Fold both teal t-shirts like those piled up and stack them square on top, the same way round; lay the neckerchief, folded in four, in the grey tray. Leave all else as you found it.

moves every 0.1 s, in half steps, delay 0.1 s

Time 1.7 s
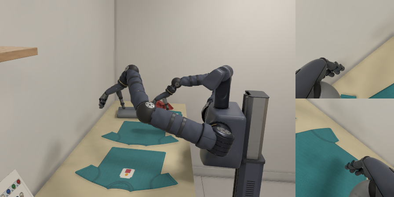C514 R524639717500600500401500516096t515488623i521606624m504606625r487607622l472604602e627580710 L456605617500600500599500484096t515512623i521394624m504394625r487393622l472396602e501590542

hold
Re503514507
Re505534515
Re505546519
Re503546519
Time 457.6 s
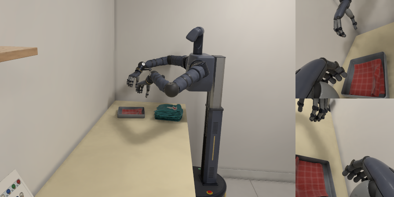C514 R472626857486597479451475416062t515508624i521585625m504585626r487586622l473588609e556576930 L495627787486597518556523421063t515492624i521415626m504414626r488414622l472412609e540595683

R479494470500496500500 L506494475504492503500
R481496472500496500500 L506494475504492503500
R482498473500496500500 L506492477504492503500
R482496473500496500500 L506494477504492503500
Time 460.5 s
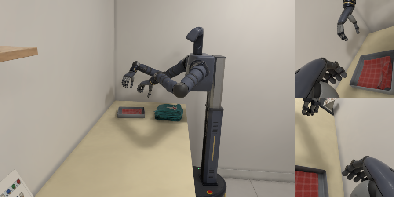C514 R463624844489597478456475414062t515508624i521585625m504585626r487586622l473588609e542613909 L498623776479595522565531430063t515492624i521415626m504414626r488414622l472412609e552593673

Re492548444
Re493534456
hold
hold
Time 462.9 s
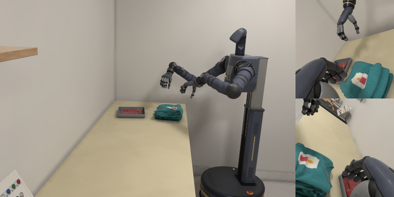C514 R548624847489597478457475413062t515508624i521585625m504585626r487586622l473588609e622623900 L583623779479595522565531430063t515492624i521415626m504414626r488414622l472412609e634593676

B446500501
B452500500
B460500500
B468500500
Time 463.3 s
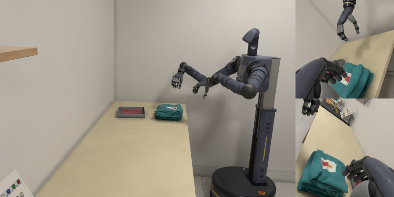C514 R571624847489597478457475413062t515508624i521585625m504585626r487586622l473588609e646623901 L606623780479595522565531430063t515492624i521415626m504414626r488414622l472412609e658593677

B476500500
B484500500
hold
hold
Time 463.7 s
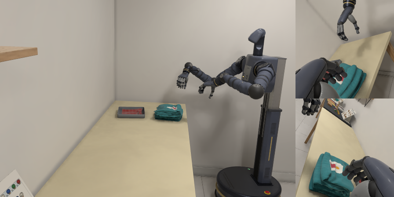C514 R580624848489597478457475413062t515508624i521585625m504585626r487586622l473588609e657623902 L615623780479595522565531430063t515492624i521415626m504414626r488414622l472412609e669593677

hold
hold
hold
hold
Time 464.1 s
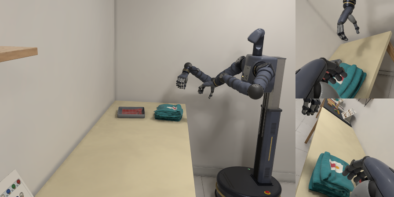C514 R579625848489597478457475413062t515508624i521585625m504585626r487586622l473588609e657623902 L614623780479595522565530430063t515492624i521415626m504414626r488414622l472412609e669593678

hold
hold
hold
hold
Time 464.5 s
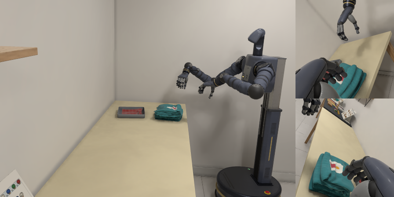C514 R579625848489597478457475413062t515508624i521585625m504585626r487586622l473588609e657623902 L614623780479595522565531430063t515492624i521415626m504414626r488414622l472412609e669593677

hold
hold
hold
hold
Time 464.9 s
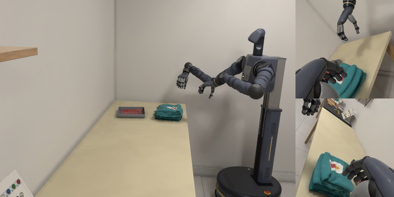C514 R579624848489597478457475413062t515508624i521585625m504585626r487586622l473588609e657623902 L614623780479595522565531430063t515492624i521415626m504414626r488414622l472412609e669593677

hold
hold
hold
hold
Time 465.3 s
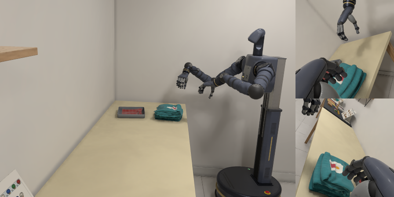C514 R579624848489597478457475413062t515508624i521585625m504585626r487586622l473588609e657623902 L614623780479595522565531430063t515492624i521415626m504414626r488414622l472412609e669593677

done
